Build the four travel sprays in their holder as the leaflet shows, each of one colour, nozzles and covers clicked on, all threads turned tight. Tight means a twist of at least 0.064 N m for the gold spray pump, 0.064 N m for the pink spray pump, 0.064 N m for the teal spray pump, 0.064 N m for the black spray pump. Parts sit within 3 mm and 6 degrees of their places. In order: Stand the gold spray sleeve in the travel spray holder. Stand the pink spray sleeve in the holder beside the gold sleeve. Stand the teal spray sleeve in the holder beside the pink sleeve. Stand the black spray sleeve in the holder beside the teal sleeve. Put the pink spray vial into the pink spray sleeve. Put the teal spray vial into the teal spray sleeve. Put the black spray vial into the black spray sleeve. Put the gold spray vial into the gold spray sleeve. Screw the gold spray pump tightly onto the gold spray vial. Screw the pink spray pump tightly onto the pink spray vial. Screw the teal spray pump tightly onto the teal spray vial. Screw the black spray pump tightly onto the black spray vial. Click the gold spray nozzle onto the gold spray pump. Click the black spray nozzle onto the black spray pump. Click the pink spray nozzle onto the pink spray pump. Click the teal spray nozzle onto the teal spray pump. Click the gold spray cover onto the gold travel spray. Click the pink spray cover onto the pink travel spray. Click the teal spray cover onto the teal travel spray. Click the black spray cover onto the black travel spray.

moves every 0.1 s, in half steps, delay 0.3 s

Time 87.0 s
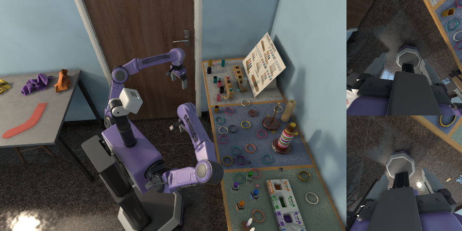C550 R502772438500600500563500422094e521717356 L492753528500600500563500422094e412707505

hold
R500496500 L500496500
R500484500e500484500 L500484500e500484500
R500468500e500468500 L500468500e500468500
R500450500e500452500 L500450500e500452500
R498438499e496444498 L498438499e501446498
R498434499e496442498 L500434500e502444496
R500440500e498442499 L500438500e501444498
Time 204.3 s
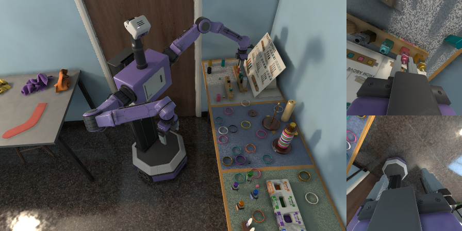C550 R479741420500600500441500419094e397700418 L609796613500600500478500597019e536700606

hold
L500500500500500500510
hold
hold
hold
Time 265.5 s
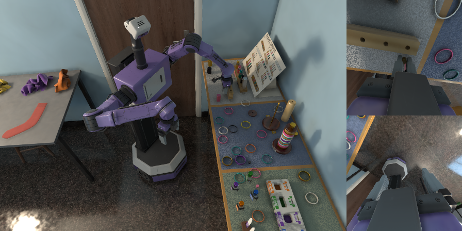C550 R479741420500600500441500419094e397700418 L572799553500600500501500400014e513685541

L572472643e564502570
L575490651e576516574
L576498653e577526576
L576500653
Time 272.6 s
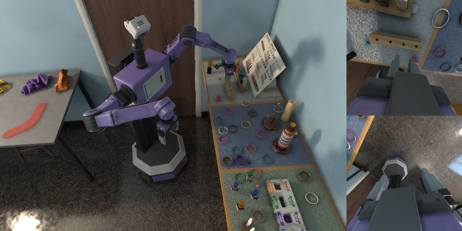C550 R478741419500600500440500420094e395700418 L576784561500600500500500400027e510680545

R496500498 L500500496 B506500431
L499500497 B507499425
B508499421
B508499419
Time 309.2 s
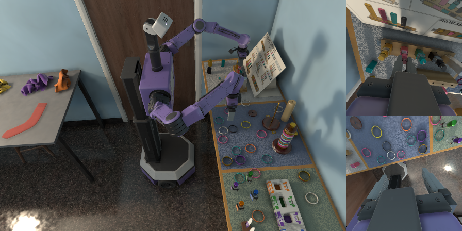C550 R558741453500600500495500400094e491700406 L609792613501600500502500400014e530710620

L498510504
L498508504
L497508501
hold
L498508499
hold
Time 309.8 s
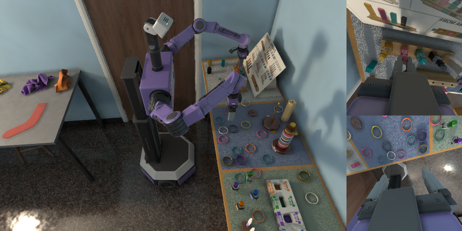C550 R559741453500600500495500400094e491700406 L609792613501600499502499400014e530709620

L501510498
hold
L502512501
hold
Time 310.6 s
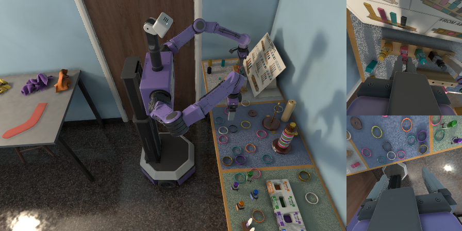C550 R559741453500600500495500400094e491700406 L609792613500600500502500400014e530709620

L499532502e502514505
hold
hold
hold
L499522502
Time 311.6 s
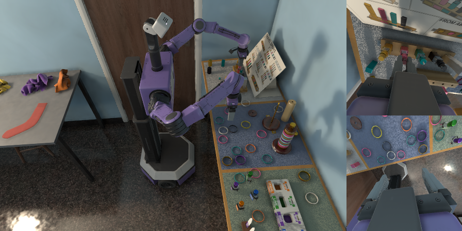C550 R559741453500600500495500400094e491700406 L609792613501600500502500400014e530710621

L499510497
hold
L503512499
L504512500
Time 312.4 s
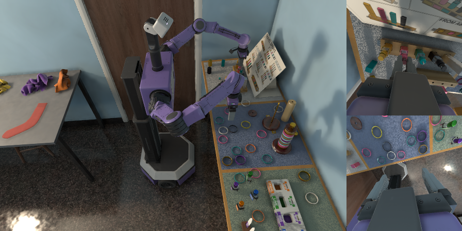C550 R559741453500600500495500400094e491700406 L609792613500600500502500400014e530710620

L499528502
L499532502
L499534502
hold
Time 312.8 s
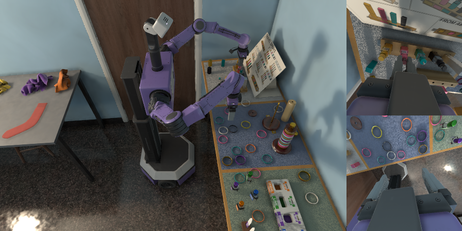C550 R559741453500600500495500400094e491700406 L609792613501600499502499400014e530710620

hold
hold
hold
hold
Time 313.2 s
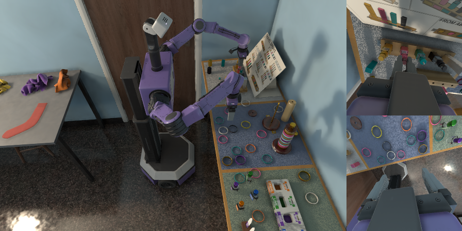C550 R558741453500600500495500400094e491700406 L609792613502600500502500400014e530710620

L499514502
L499504502501500503513
L499502502
hold
hold
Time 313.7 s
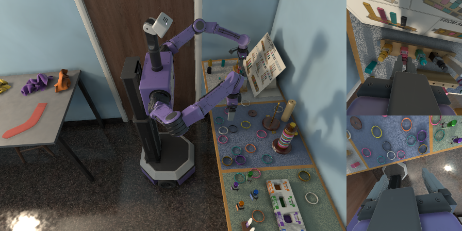C550 R559741453500600500495500400094e491700406 L609793613501600500502500400014e530710620

L496490498
L498474499
L500456500
L490440498
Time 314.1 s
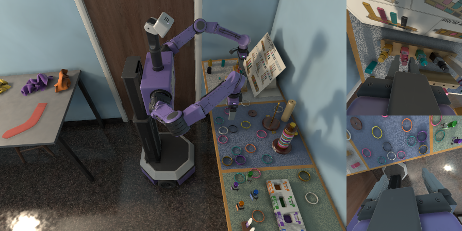C550 R559741453500600500495500400094e491700406 L609793613500600500502500400027e530710620

L473442492500500500504
L434480484e452460537
L398532476
L364586469
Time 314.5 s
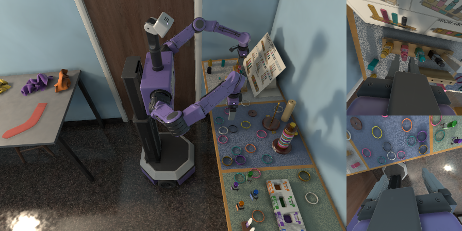C550 R560741453500600500495500400094e491700406 L608786613500600500502500400027e527705621

L349614464
L352620463e457490539
L368606466
L408580474
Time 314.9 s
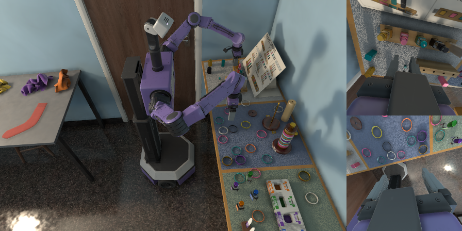C550 R559741453500600500495500400094e491700406 L595789610501600501502501400031e520700627

L445554485
L477528493
hold
hold
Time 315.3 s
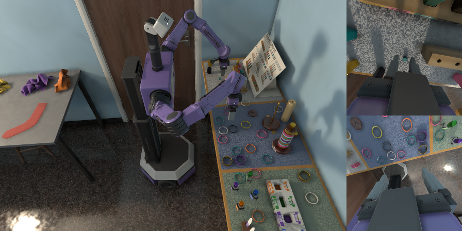C550 R559741453500600500495500400094e491700406 L573807604501600500502500400031e514699632

hold
L500516500
L500530500
L500534500
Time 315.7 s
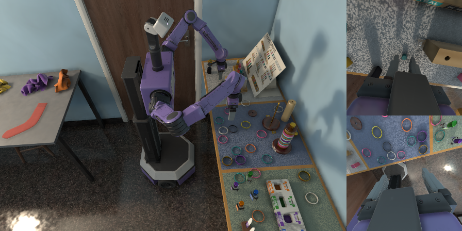C550 R559741453500600500495500400094e491700406 L570811603500600500502500400031e515699632

L502524501
hold
L500504500
hold
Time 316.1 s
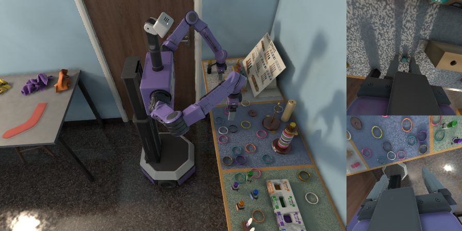C550 R559741453500600500495500400094e491700406 L570815603500600500502500400031e517701631

L500502500500502500469
hold
hold
hold
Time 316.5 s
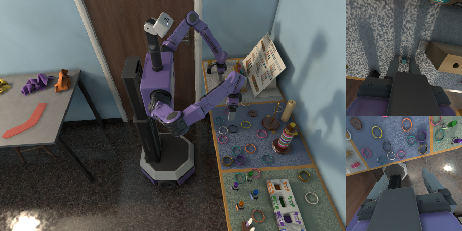C550 R559741453500600500495500400094e491700406 L570816603500600500502500400019e517701631

L500498500
L503482499
L510458498e483488507
L536424495e483482503
L566398491e490482493
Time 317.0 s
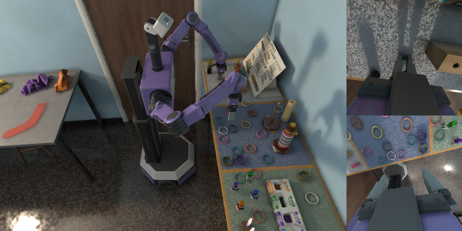C550 R559741453500600500495500400094e491700406 L570815603500600500501500400014e517701631

L604382487e514486471
L629382484e538496454
L644400482e560512438
L645426480e573530431
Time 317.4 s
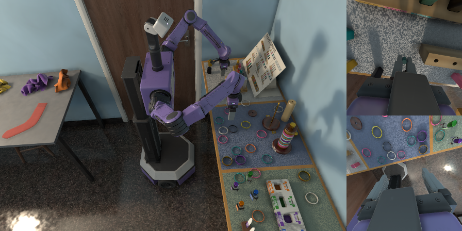C550 R559741453500600500495500400094e491700406 L579801602500600500501500400014e516698630

L621460482
L593484486
L554504493
L526514497
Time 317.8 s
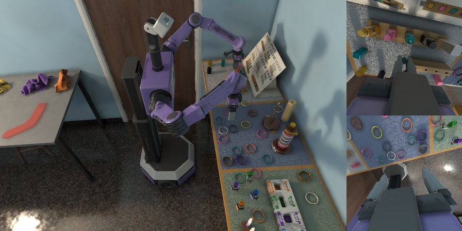C550 R559741453500600500495500400094e491700406 L599787600499600500501500400014e523700622

L509516500
L502512501
L499508502
hold
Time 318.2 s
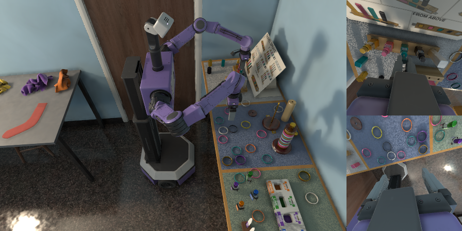C550 R559741453500600500495500400094e491700406 L609787598500600500501500400014e531706615

hold
L500502500
hold
hold
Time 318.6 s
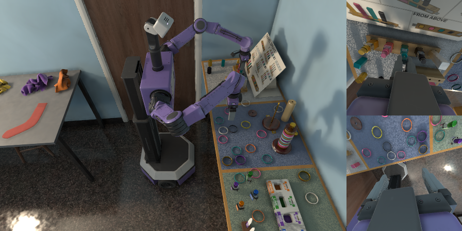C550 R559741453500600500495500400094e491700406 L609789598500600500501500400014e531706615

L500500500
hold
L500502500
L497508501
L497514501
L497518501
L500516500
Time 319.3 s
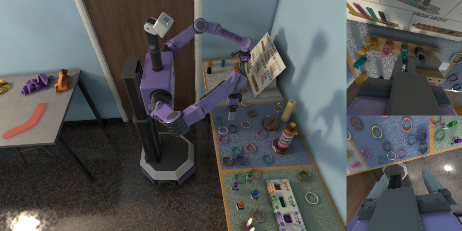C550 R559741453500600500495500400094e491700406 L609789598500600500501500400014e531707615

L500514500
L500514500
L498516499
hold
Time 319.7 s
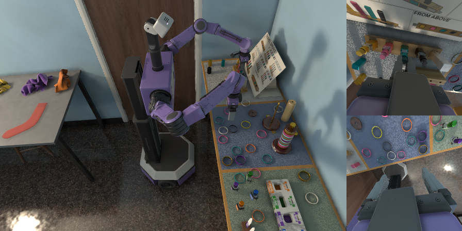C550 R559741453500600500495500400094e491700406 L609791598500600500501500400014e532707615

L500518500
L502520501
L500524500
L499528502
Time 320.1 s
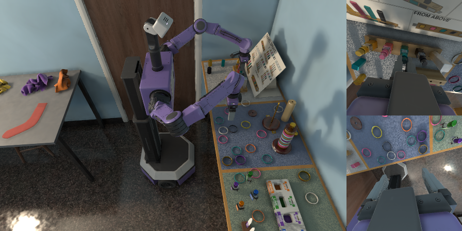C550 R559741453500600500495500400094e491700406 L609791598501600500501500400014e532707615

L499532502
L499534502
hold
L500528500
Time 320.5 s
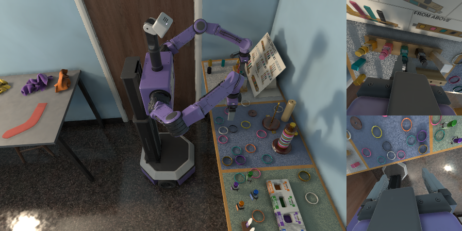C550 R559741453500600500495500400094e491700406 L609792598501600500501500400014e532707614

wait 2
L500516500
L500504500498500504513
L500502500
hold
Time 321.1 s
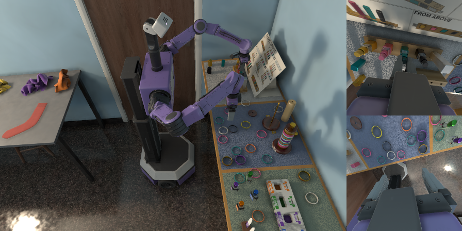C550 R558741453500600500495500400094e491700406 L609793598501600500501500400014e532708614

hold
L496492500
L498476499
L499460502
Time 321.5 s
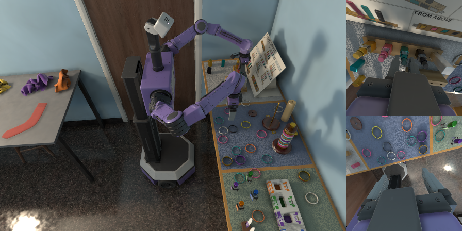C550 R560741453500600500495500400094e491700406 L609793598500600500501500400027e532708614

L495450506500498500500
L481454517500496500515
L455468543500490500500e456468546
L427484569500484500500e436466569
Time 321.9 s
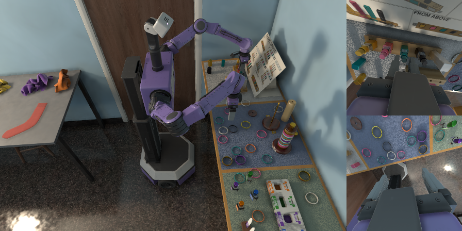C550 R559741453500600500495500400094e491700406 L609790598500600500501500400027e531706615

L403494591500480500500e414466588
L388502606500476500500e398470593
L379508611500474500500e389480594
L373522613499474502500e387492588
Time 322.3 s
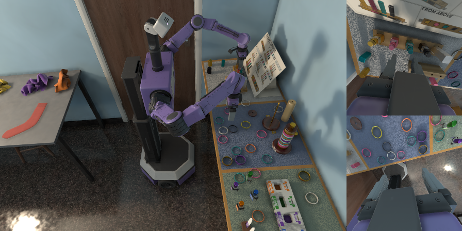C550 R559741453500600500495500400094e491700406 L601784606500600500507500400042e521699624

L374550611499474502500e392512584
L376576612501474503500e400526574
L380586609501474503500e411524557
L387576603501476503500e430498526
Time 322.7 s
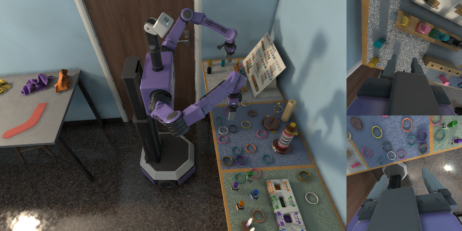C550 R559741453500600500495500400094e491700406 L581785624501600500521499402042e503697640

L408552582501480503500e449480505
L431528560502484501500e473466487
L461510535e489474486
Le499482488
